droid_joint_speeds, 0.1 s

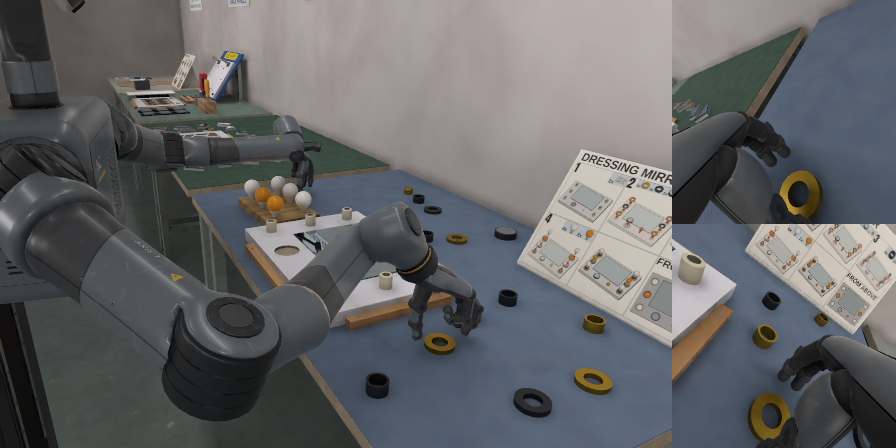R joints 47 56 -57 107 37 -66 61, 635 -161 36, 1 0 -100, 100 5 1, 66, tips 17 5 124, 27 87 124, 6 88 125, -13 40 67. L joints 24 65 -16 66 34 -69 62, 577 684 36, 1 1 -100, -45 -89 -1, 66, tips 17 -5 124, 27 -87 124, 6 -88 124, -13 -40 67. Torso joints 574. Base. Camera 267 -827 507, 25 90 -36, 97 -26 1

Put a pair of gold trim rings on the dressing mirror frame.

[-0.09, -0.06, -0.05, -0.09, -0.12, 0.11, 0.02, 0.41, 0.000, 0.043, 0.000, 0.006, -0.026, 0.000, 0.000, -0.019, -0.005, 0.000, 0.000, 0.000, -0.05, -0.07, -0.03, -0.06, -0.06, 0.11, 0.04, 0.37, 0.001, -0.035, 0.000, 0.006, 0.016, 0.000, 0.000, 0.012, 0.000, 0.000, 0.000, 0.000, 0.001, 0.000, 0.000, 0.00]
